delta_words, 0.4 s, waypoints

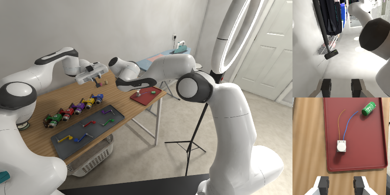R -102 524 780, 31 87 38, 76 0 -65, 34. L -304 374 653, 62 -2 -79, 77 -15 61, 27. Camera 646, 0 63 78, 100 0 0

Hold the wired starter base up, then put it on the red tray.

R up 3 tipnear 1 tipleft 1 L right 0
